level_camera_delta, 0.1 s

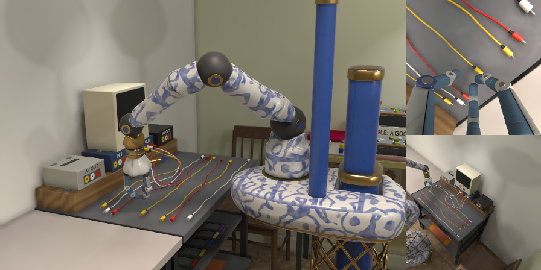R -214 539 1326, 4 98 17, -23 18 -96, 22, tips 0 -34 147, 10 5 147, -10 6 146. Base. Camera 608, 0 25 97, 100 2 0

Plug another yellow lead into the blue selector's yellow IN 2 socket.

R499503499500500500500t500500499i500500500m500500500 B500500500
